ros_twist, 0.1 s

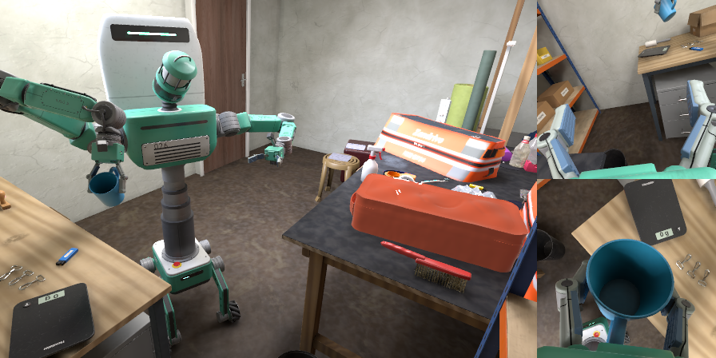R 483 -331 273, 39 -23 -89, -50 -87 0, 71. L 385 265 215, 50 -86 -7, -86 -50 -8, 116. Base. Camera 1412 -403 685, -76 51 -41, 55 84 4

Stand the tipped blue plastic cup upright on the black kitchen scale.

right_twist: {linear: {x: 0.053, y: -0.105, z: -0.001}, angular: {x: -0.25, y: -0.26, z: -0.26}}
right_gripper: {position: 0.064}
left_twist: {linear: {x: 0.000, y: 0.009, z: 0.000}, angular: {x: 0.00, y: 0.00, z: 0.00}}
left_gripper: {position: 0.116}
cmd_vel: {linear: {x: 0.000, y: -0.005}, angular: {z: 0.00}}
